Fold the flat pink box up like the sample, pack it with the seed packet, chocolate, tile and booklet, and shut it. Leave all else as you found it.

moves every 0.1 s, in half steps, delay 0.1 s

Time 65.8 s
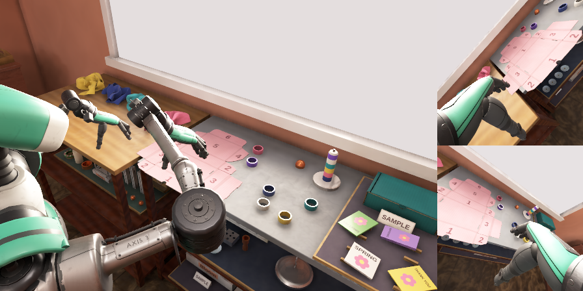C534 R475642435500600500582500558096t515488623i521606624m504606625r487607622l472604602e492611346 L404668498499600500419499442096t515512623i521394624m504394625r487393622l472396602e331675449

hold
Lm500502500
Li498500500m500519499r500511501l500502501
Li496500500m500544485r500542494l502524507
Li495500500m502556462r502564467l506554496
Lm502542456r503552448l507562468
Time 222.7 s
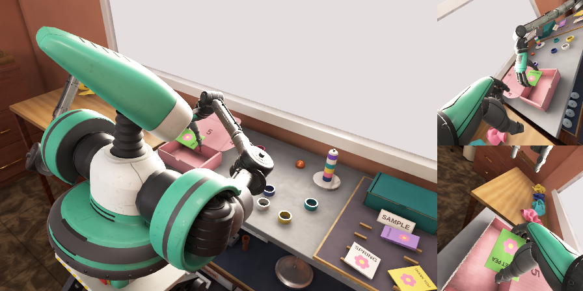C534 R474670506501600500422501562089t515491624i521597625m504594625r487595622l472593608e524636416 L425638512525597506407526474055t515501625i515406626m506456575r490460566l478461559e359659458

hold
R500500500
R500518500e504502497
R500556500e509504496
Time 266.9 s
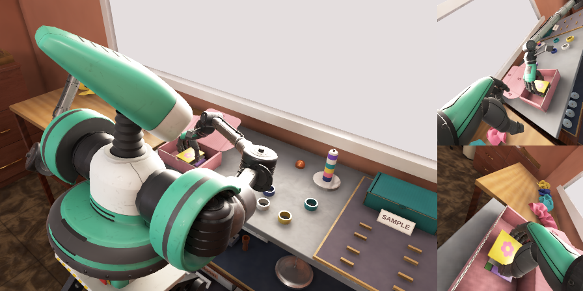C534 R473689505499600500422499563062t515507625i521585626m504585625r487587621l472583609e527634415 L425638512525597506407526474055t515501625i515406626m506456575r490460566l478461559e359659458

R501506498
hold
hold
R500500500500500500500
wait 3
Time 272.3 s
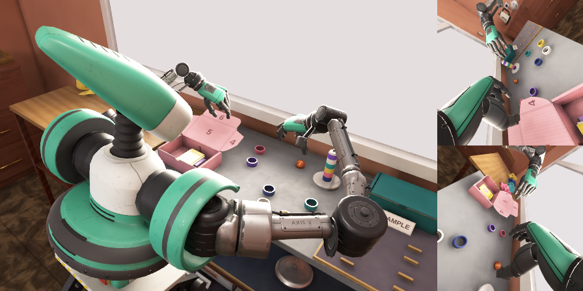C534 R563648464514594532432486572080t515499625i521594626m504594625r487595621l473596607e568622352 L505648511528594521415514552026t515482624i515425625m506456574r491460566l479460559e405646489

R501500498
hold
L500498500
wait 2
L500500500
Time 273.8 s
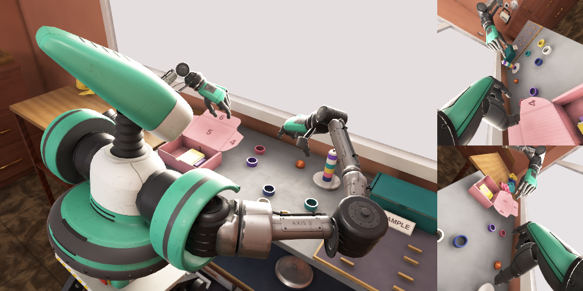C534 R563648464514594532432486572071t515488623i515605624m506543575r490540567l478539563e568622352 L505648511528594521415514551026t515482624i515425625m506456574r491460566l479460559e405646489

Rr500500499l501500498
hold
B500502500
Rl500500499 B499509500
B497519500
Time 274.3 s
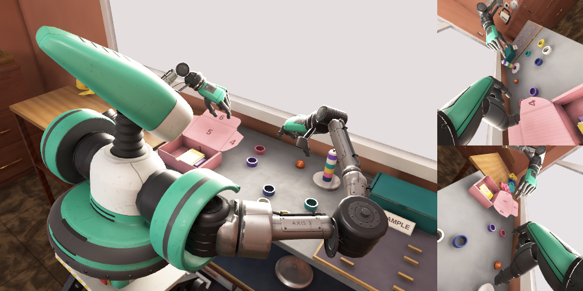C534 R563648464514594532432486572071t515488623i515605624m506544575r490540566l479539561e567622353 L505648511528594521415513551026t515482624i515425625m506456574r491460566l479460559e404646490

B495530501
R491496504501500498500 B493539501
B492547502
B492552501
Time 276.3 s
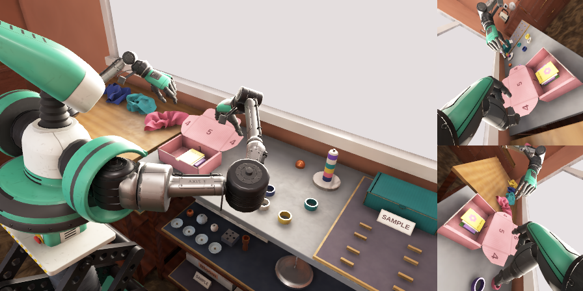C534 R511648495514594532431486571071t515488623i515605624m506544575r490540566l479539560e517622382 L452648541528594521415514551026t515482624i515425625m506456574r491460566l479460559e352646518

R501500498
hold
hold
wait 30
R514522520510494515500t500504501i500499500 L515522518489506487500
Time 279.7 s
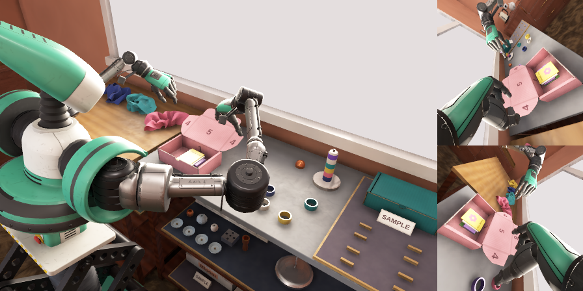C534 R511648494514594532431486571071t515488623i515605624m506544575r490540566l479539560e517622382 L452648541528594521415514551026t515482624i515425625m506456574r491460566l479460559e352646518

R529544537519488527500t500511501i500494501 L531548538478512474500
R539562548524486534500t500516501i500489501 L542564552470514467500
R540560551526486535500t500514501i500490500 L544564553470516467500
R538560550526486535500t500512500 L542562547473516466500
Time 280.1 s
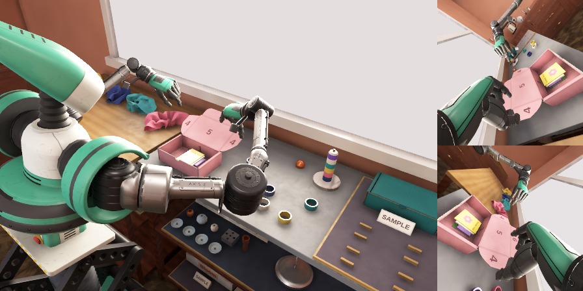C534 R516657502494589544431464562053t515501624i515595627m506544575r490540566l479539560e515633391 L459657548545589504423536553026t515482624i515425625m506456574r491460566l479460559e360653515

R534554545523488532500t500513500i500492499 L538558542474514469500
R520536525517494519500t500512500i500489500 L525538526484508479500
R508514509508498507500t500504500i500488500
Rt500502500i500495500
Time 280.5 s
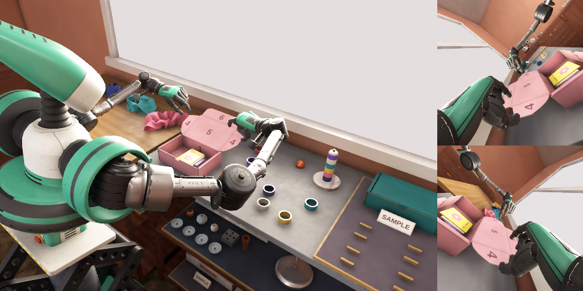C534 R521666510474579555435443551033t515515625i515583625m506544575r490540566l479539560e510641402 L466667554559579486437557552026t515482624i515425625m506456574r491460566l479460559e371653514

Rt500502500i500495500
Rt500502500
Rt501499500i500499500
Rt500504499i500495499m500500499r500500499l500501499 L501502503
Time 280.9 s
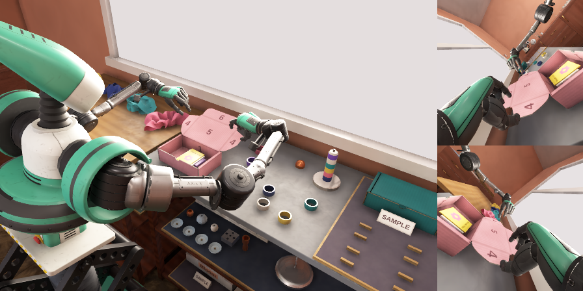C534 R521666510474579555435444551028t515517625i515577626m506544575r490540566l479539560e510641402 L466666554559579487436556553026t515482624i515425625m506456574r491460566l479460559e371653514

R500500500t500502500i500499500r499500500 L499502502
Rt500504500i500496500r500500499
Rt500500501i500501500r500500501
Rt500499500m500500501
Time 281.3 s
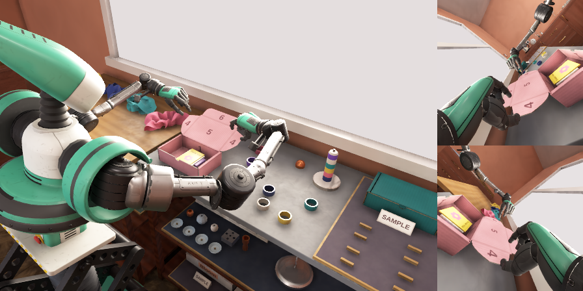C534 R521666510475579555435444551025t515519625i515575625m506543574r490540566l478540559e510641402 L466667554559579487436556553026t515482624i515425625m506456574r491460566l479460559e371653514

hold
R501506503 L501506503
R504520505 L504520505
R505532507 L508530507
R507534508 L508534509
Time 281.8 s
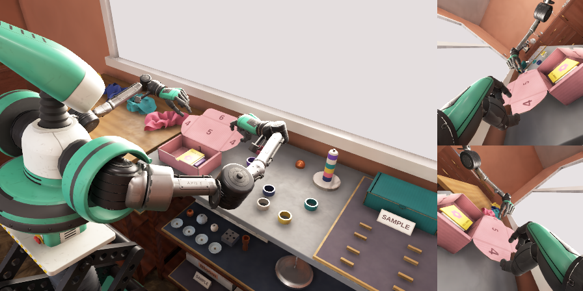C534 R522670511475579555435444551026t515518624i515575625m506543575r490540566l478540559e509642404 L467670555559579487436556553026t515482624i515425625m506456574r491460566l479460559e373653513

R507534508 L508534509
R508532509 L508534507
R501526510 L508526502
R491512511498502499500 L513512494501498503500
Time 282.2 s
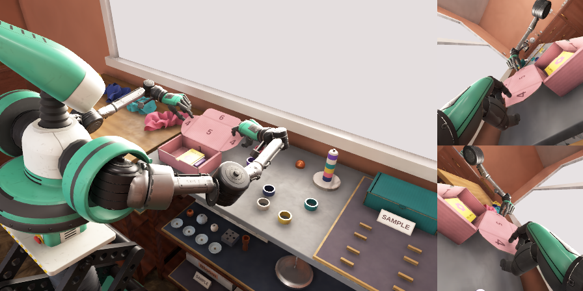C534 R523677513474579555435444551026t515518624i515575625m506543575r490540566l478540559e507643409 L469677557559579487436556553026t515482624i515425625m506456574r491460566l479460559e377652513

R484504512498502496500e503494499 L516502488502498504500
R480498514498502496500e504492498 L518498485502498504500
R484496512493504492500e507492492 L514496487507496508500
R486496508488506484500e513488482 L510496490512494516500
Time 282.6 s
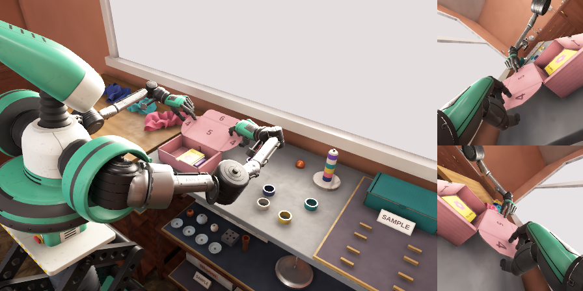C534 R520677516478582553434447554026t515518624i515575625m506543575r490540566l478540559e507642409 L472677554556582490433553553026t515482624i515425625m506456574r491460566l479460559e377653512

R490490506483510477500 L508490491518490522500
R488490505482510476500 L507488488519490523500
R489490503481510477500 L507490488519490523500
R489490503480510475500t500501500i499500501 L508490491519490523500
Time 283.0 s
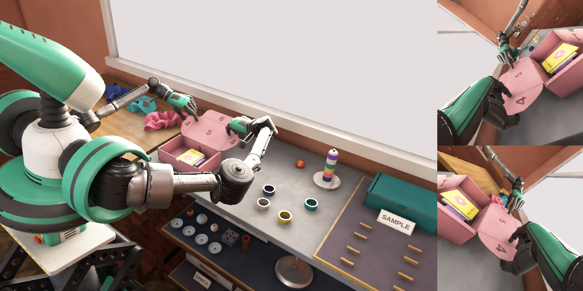C534 R518676516495590543431465564027t515517624i515575625m506543575r490540566l478540559e510637405 L473676553543590505423534554027t515483624i515425625m506456574r491460566l479460559e373653513

R488490505480512475500 L508490491520488525500
R488492505480512475500t501503500 L506488490520488525500t500497500e495478513
R487492506480510475500t501507499i500496499m500500498r500500498l501500499 L507488488518490524500i500499500
R484492507481510477500m500500497r500500497l501500498 L510490487517492523500t501494500i500503500
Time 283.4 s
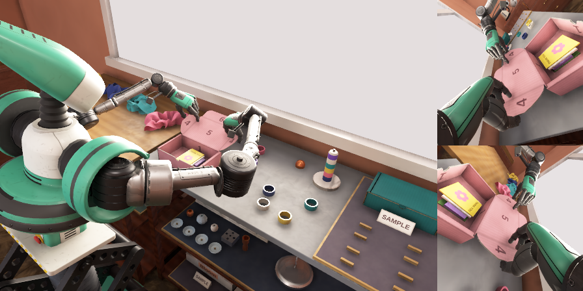C534 R517674517514594530432487572027t514516624i515574626m506543574r490540566l478540559e512630405 L473675552526594521414512550030t514486625i515425625m506456574r491460566l479460559e372649515

R484494507481510477500t501505500i500499500m500500497 L512490486518492522500t501490499i501507499m500500498r499500497l500500498
R484494507481510477500t501503500i500501500m500500497r500500497l500500498 L513490485518490522500t501486498i501510498m500500497
R480492511481510477500t501502500i500503500r500501498e488458532 L516492479517490523500i501508499m500500497r500500497l500500497
R473490515480510475500t501502500i500503500m500500502r500500502l500500502 L521492475519490527500t501498500i499493501m500500502r500500502l500500502
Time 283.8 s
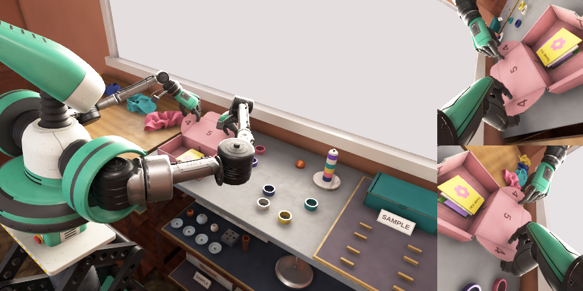C534 R515673518531594516437507577027t514516624i515573625m506544570r490540563l479540556e511622410 L475673550509594534411493544020t513480624i516434624m506456571r490460563l479460557e376645516

R471486518484508479500t502502500m500500504r500500502l500500502 L524488474516492521500t502502501i499491502m500500502r500500502l500500502
R469484517t502503500r500500502 L524486474507496508500i499492501
R473484515502498504500r500500502l500500501 L520484477496502495500t503500500m500500501r500500501l500500501
R478486510511494513500t501504500 L514486480489506487500
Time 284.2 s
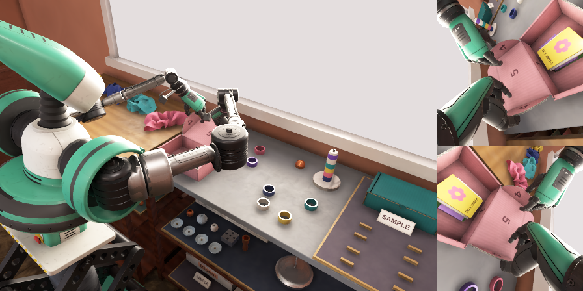C534 R510670521538592509440517578028t515516624i515575625m506543574r490540565l478540559e508618416 L479670546501592539410483541029t514484625i515425625m506456573r490460565l478460559e381642515

R484490507515492518500r500500501 L511490485485508482500t502497500m500500501
R487492506516492521500t501505500 L509492489486508480500t502496500
R487492506516492521500t500506499 L508494491484508479500t502494500
R488492505516492521500t500507499 L507494492484510479500
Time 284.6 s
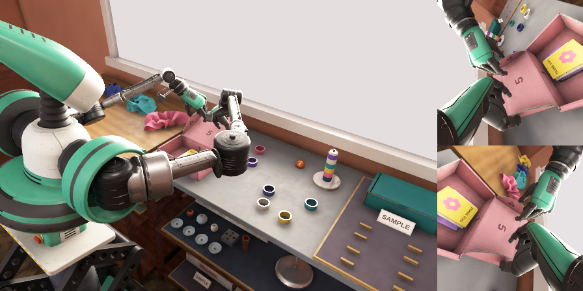C534 R507668523525595521435500576029t515515625i515575625m506543574r490540566l478540559e509622413 L482669543515594529412500547030t515485625i515425625m506456574r490460566l478461559e379645515

R490494506516490521500 L506496494482510478500t501493499
R491496504516490521500t501507499 L506494494482508478500t501493499
R492486502513494517500 L502486492487506483500
R492468493t501506500 L495466488t500493499
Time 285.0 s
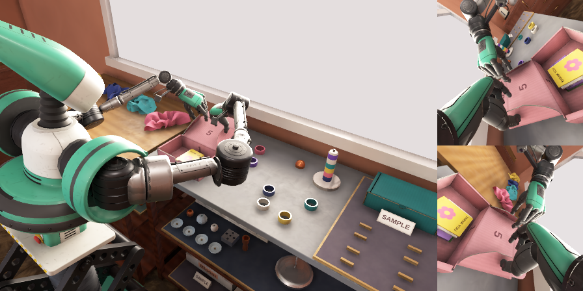C534 R504667524510594532432483571025t515519624i515575625m506543574r490540566l478540559e510628410 L483667541530594517416518551027t516483624i515425625m506456574r490460566l478461559e378649514

R489452487503498502500e509478484 L490452485
R488446484e509472484 L487446486
R496458495497512505500t500494500i500506500e506474494 L482462467504502500500t500505500i500494500
R509480512489536512500t499485500i500511500 L469488434512504500500t499510501e452516507
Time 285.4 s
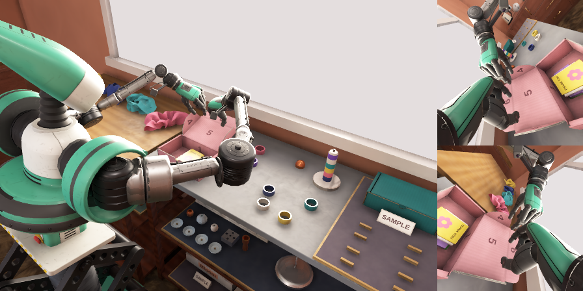C534 R503657522509594533434481572023t516522624i515576625m506544574r490540566l478540559e512623407 L481658537531593517417518552023t516478624i515424625m506456574r490460566l478461559e375647515

R517494526485552519500t499480500i500516500 L459512407516504500500t499510501
R520496530484558521500t500482500i500514500 L455516398519504499500i500498500
R522496526485560519500 L454518395521506500500
R522498526485560519500 L457518395521506500500
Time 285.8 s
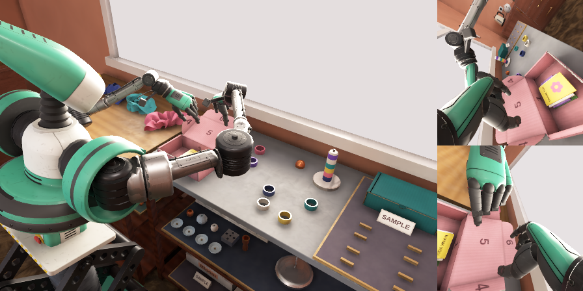C534 R506656527506598519469484594052t515501624i515593625m506544574r490540566l478540559e510618412 L472661517533590529419512557035t515488625i515419625m506456574r490460566l478461559e362653515

R524498527485560519500 L458518396519506499500
R524498530484560521500 L457518397519506499500
R524500530485558519500e470474545 L456526399519506499500
R524504527485556519500e465476549 L458538400519504499500
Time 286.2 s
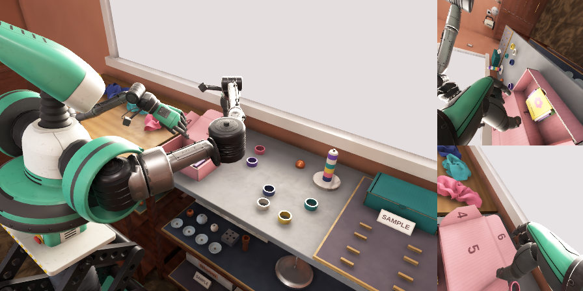C534 R511656532497600507512493599055t515499624i515594625m506544574r490540566l478540559e505613421 L463665496535585540421504561035t515488625i515419625m506456574r490460566l478461559e355657513

R521514524488546514500 L468566422514504499500
R517530519493526508500 L484600459507502500500
R511534513 L497598489
R505520507 L501556498
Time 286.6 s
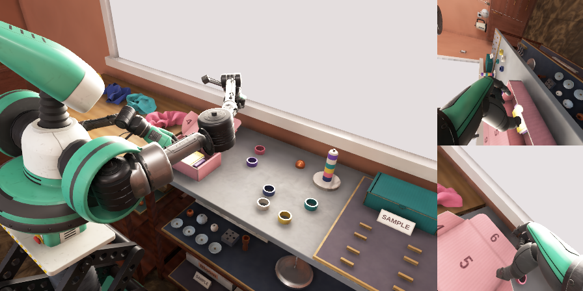C534 R514662536491600502533501594055t515499624i515594625m506544574r490540566l478540559e500613428 L459683486536582545422500562035t515488625i515419625m506456574r490460566l478461559e348664508

hold
hold
R499500497
hold
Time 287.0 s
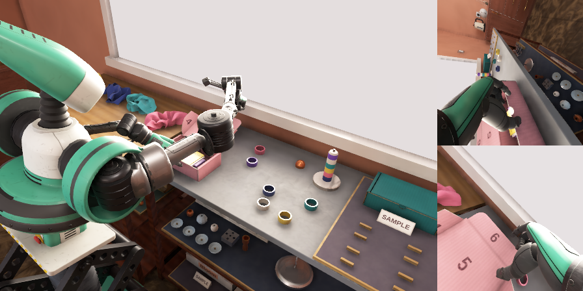C534 R514662536491600503533500594055t515499624i515594625m506544574r490540566l478540559e499614428 L459683486536582544422501563035t515488625i515419625m506456574r490460566l478461559e347664507

hold
L499498502
L500496500
hold
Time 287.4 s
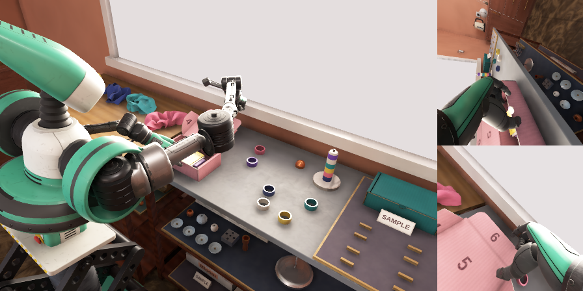C534 R515662536491600503533500594055t515499624i515594625m506544574r490540566l478540559e499614428 L459683486536582544422500563035t515488625i515419625m506456574r490460566l478461559e347664507

hold
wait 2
Re502520501
Re501534503
R500500500e498540503 L500500500
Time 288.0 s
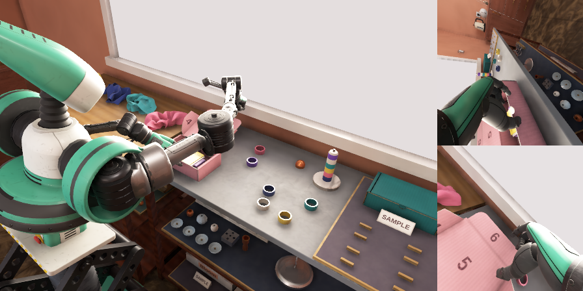C534 R514662536491600503533500594055t515499624i515594625m506544574r490540566l478540559e500617428 L459683486536582544422500563035t515488625i515419625m506456574r490460566l478461559e348664507

Re495536504
Re495536504
Re494534506
Re492534507
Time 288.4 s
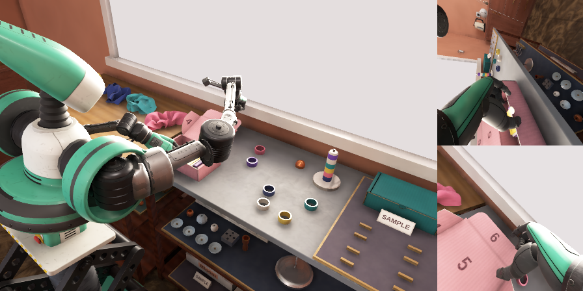C534 R515662536491600503533500594055t515499624i515594625m506544574r490540566l478540559e499625429 L459683486536582544422500563035t515488625i515419625m506456574r490460566l478461559e348664507

R500498500
Re495512504
hold
hold
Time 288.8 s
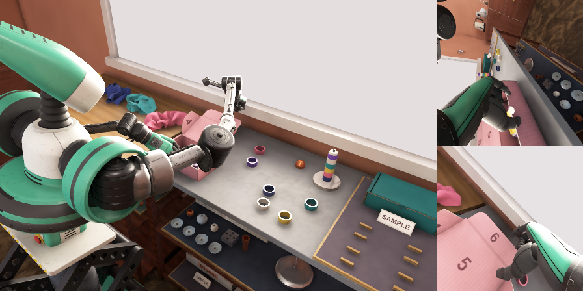C534 R515662536491600503533501594055t515499624i515594625m506544574r490540566l478540559e498628430 L459683486536582544422500563035t515488625i515419625m506456574r490460566l478461559e348664508

hold
R503524502499502502500 L501504503
R506548506495502504500 L502508504500502500500
R509562508495502504500 L501512505
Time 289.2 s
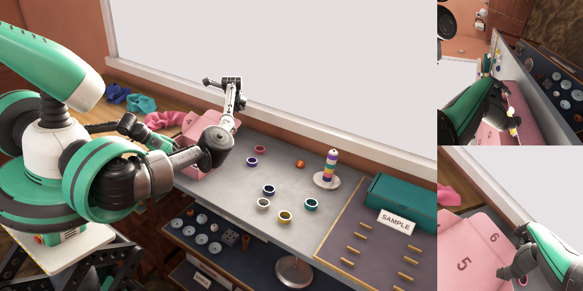C534 R515667537490599501534502594055t515499624i515594625m506544574r490540566l478540559e496629431 L459684486536582544422500563035t515488625i515419625m506456574r490460566l478461559e347664507

R508556507495502504500t500504500i500497500 L501512505
R503536502t500506500i500495500 L504508505
R495514497497500501500i500495500 L504502505
R491502495497500501500t500505500i500495500m500500499 L506498506
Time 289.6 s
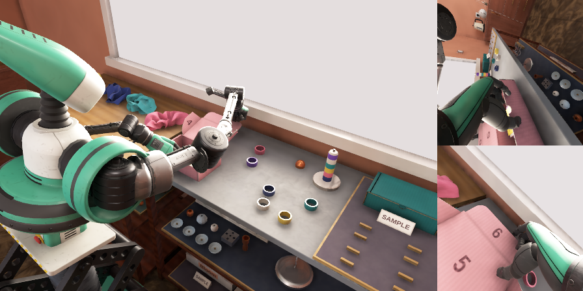C534 R516675537488599499534505594049t515503624i515590625m506544574r490540566l478540559e494631433 L460686487537582544423500563035t515488625i515419625m506456574r490460566l478461559e347664507

R492500493t500510500i500490500m500500497r500500497l501500498 L505498507
R496498495506500497500t501515500i501485500
R496496495515502495500t501515500i501485500m500500497r500500497l501500497
R494496494520502493500t501515499i502484499m500500497r500500497
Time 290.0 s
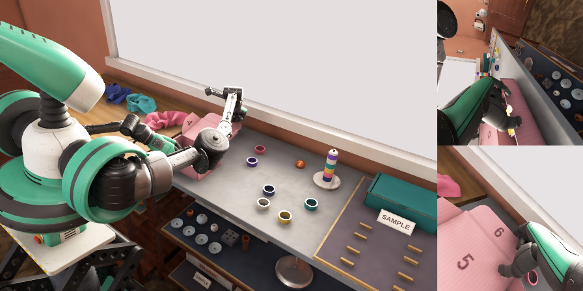C534 R515674537489599501535503594039t515510624i515585625m506544572r490540564l479540557e496633430 L460686488537582544423501563035t516488625i515418625m506456574r490460566l478461559e348664507

R494496494523502492500m500500497r500500497l500500498
R492496493524502491500i501486499m500500497r500500497l500500498 Lt498501499
R492498493526502492500t500508499i501489500m500500497r500500497l500500498
R492498493526502492500t500503500i501492500m500500497l500501498
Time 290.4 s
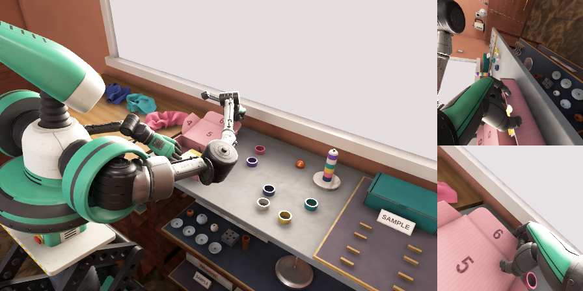C534 R514672536495599516536487592030t515518624i515581625m506544568r490540560l479540555e502638421 L461686488537582544423501563036t516488624i515418625m506456574r490460566l478461559e348664508

R492498493527502490500m500500497r500501497l500501498
R490498490526502492500t501504500i501490500m500500497l500501498e519522455 Lt498500500
R488500489525502493500i501489499m500501498l500501498
R486500488523502492500t502511498i501483498m500501498r499501499 Li499499500
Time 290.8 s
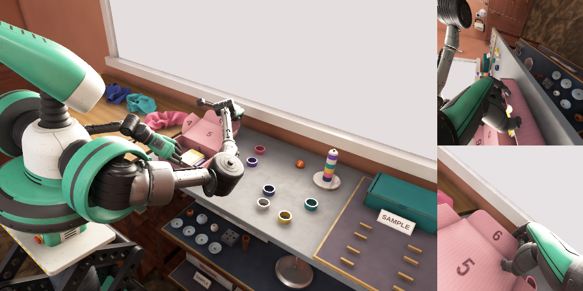C534 R513671536501595532537470588027t514520624i515581625m506544564r490541557l478541552e505642413 L461686488537582544423501563036t516489624i515419625m506456574r490460566l478461559e348664508

R484502484521502491500
R477502475517502494500t501503500i501488499m500500502r500500501l500500501 Lt497499500
R470504464512500495500t500492501i501495500m500499507r500500504l501497503 L502500504
R470502460t499481502i500506501m500499507r500499509l501498505 Lt497499501
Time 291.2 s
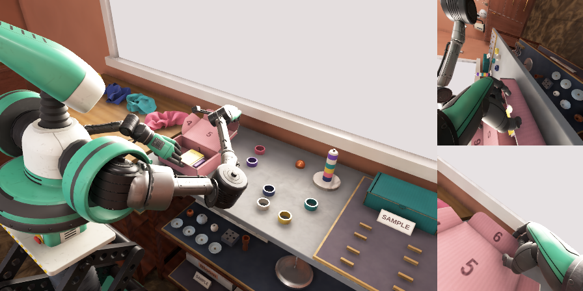C534 R510670533506589544536457582018t516528623i515577625m506544564r490541557l478541552e506648405 L460686488537582544423501564036t516489624i515419625m506456574r490460566l478461559e348664508

R471502463t499489501i500501500m500500506l500499504
R473504466499500502500t500489501i501503500m500500506l500500503 Li499498500
R473508466496500502500 Lt497499500
R475514467495498501500t500491500i501503500l500500502
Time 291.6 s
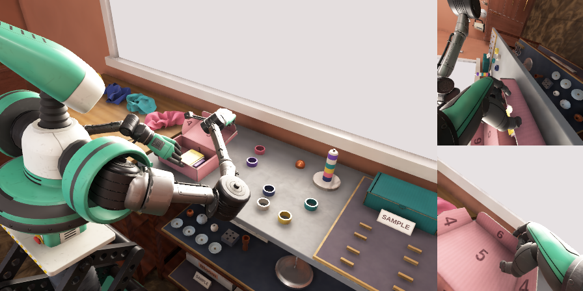C534 R505670525507589546536455582038t515513624i514589625m506544573r490540566l478539557e508650399 L460686488536582544423500563036t515488625i515419625m506456574r490460566l478461559e348664507

R477518471495498501500t500496500i501496501
R482518478t500493500i502498501l501500502 Lt497499499
R486516485496498502500e504496489
R488512489496498502500i502493502
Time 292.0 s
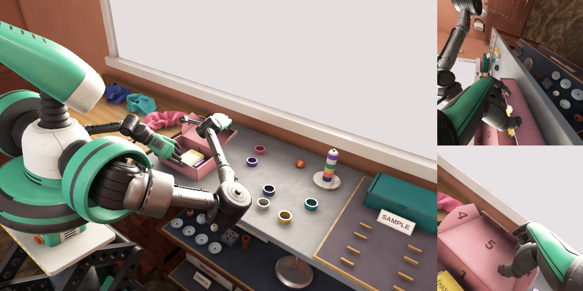C534 R501673520506590543536457583050t515505625i515597624m506544575r490540566l479539559e508650396 L460686488536582544423500563036t515488625i515419625m506456574r490460566l478461559e348664508

R490504490496498502500t500496500i502494502
R497464498t500492500i502497502 Li499498500
R508420507496494500500
R528412516490480497500
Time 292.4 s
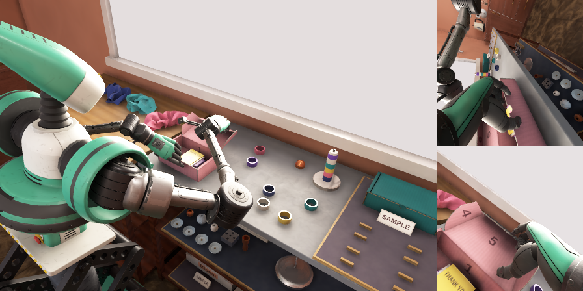C534 R500669519505591542536459584058t515498625i516598625m506544575r490540566l479539559e510647397 L460686488536582544423500563036t515488624i515418625m506456574r490460566l478461559e348664507

R548432521485464494500i500498501 Lt497500500i500501500
R559458522482454492500
R562476521482452492500i499502500
R560488520482450492500i499502499 Lt499500500i501501500
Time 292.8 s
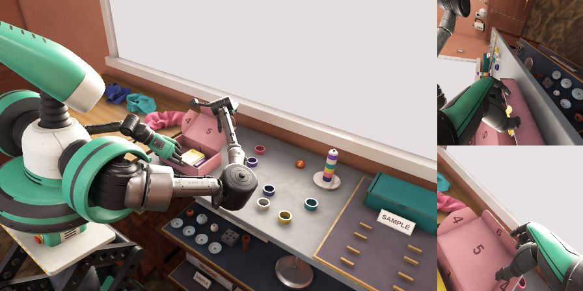C534 R510657523500595532512468594060t515495625i516596626m506544575r490540566l479539559e511635403 L461686488537582544423500563036t513488624i514418625m506456574r490460566l478461559e348664507

R554492519482452492500i499502499
R531494511490468494500 Lt500499500
hold
Lt501500500
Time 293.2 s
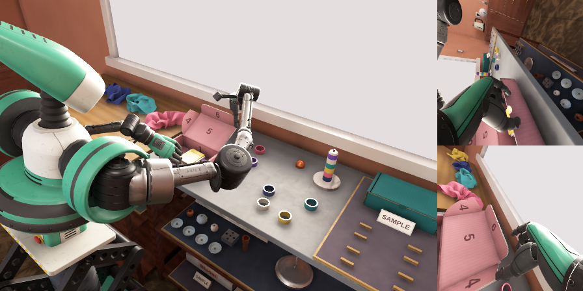C534 R518655526496598522485478596061t515495625i515598626m506544575r490540566l479539559e509631412 L461686488537582544423500563036t513488624i515418625m506456574r490460566l478461559e348664508

R501500498500500500500
Lt502500500
hold
Lt501500500
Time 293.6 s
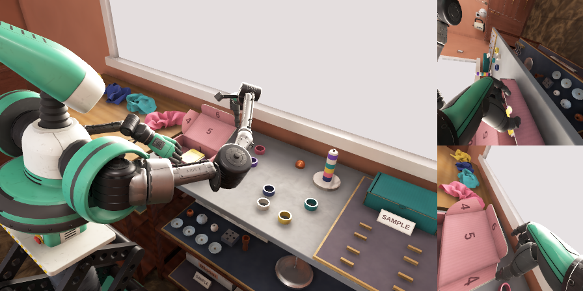C534 R519655525496598522484478596061t515495625i515598625m506544575r490540566l479539559e509631412 L461686488537582544423500563035t514488624i515418625m506456574r490460566l478461559e348664508

R500498500
hold
L499500497
hold
hold
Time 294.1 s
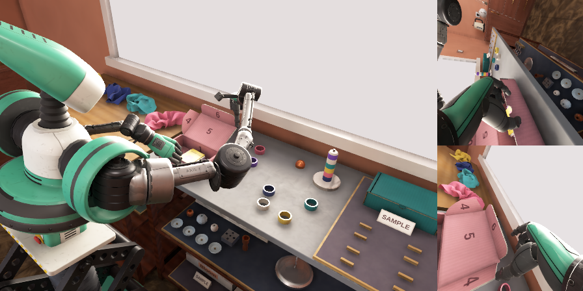C534 R519655526496598522484478596061t515495625i515598625m506544575r490540566l479539559e509631413 L461686488537582544423500563035t515488624i515418625m506456574r490460566l478461559e348664507

hold
R504530500
R509558500
R513576501500502500500
R511574501
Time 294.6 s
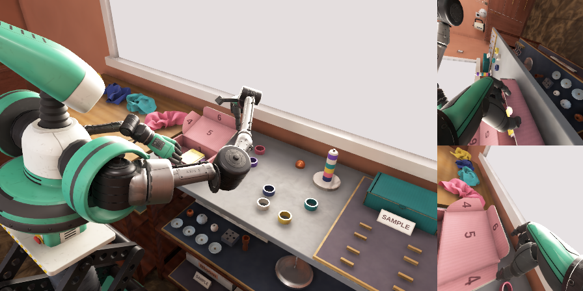C534 R520663526496598521484478596061t514495625i515598625m506544575r490540566l479539559e508636412 L461686488537582544423500563035t515488624i515419625m506456574r490460566l478461559e348664507

R501568494
R490554485e504520477
R482524476 Li499499500
R477494471
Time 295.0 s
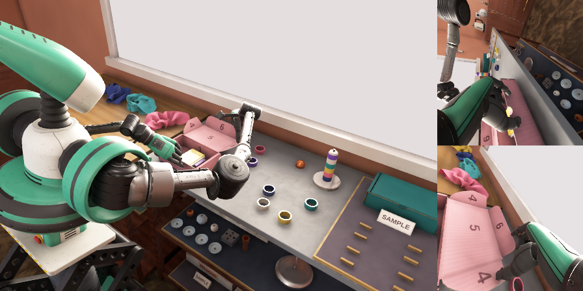C534 R519675524497598522485478596060t515496625i515599625m506544575r490540566l479539559e508640408 L461686488537582544423501563035t515488624i515419625m506456574r490460566l478461559e348664507

R477470471t501499499
R480458475
R483452477502496501500
R483452477503492502500
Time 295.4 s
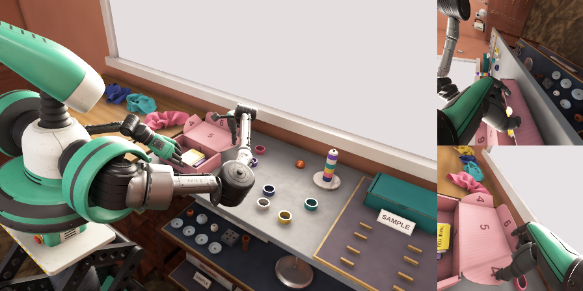C534 R515669518497598522485478596061t515495624i515599625m506544575r490540566l479539559e511638402 L461686488537582544423500563035t515488624i515418625m506456574r490460566l478461559e348664507

R479458472504490500500
R476462466504490500500t500500501
R473468462505490503500
R472472461505490503500
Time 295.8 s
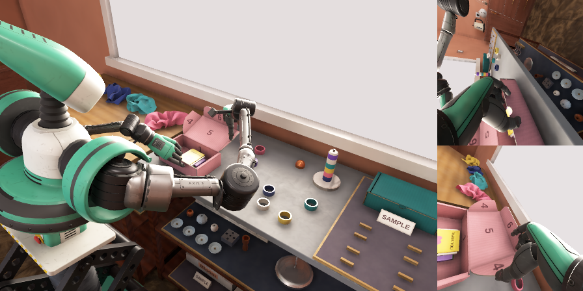C534 R511661512495597525479474594062t515494624i515599625m506544575r490540566l479539559e513637395 L461686488537582544423500563036t515488624i515418625m506456574r490460566l478461559e348664507

R468478459503488502500
R468482456503488502500e508494458
R468490456503488502500e505496455
R469496457505488503500e502500455
